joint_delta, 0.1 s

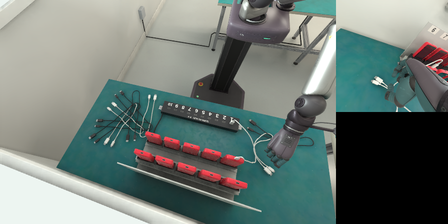R joints -40 63 -33 78 21 10 37, 703 195 101, 11 16 -98, 93 -35 5, 10, tips 18 30 106, 18 65 108, 6 44 74, -10 40 66, -22 39 60. Torso joints 746. Base. Camera 931 -154 754, -42 -18 -89, -29 95 -6

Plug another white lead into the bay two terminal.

R423656350367516624624499t500500499i500500500m499500499r500500499l500500500 B500500500
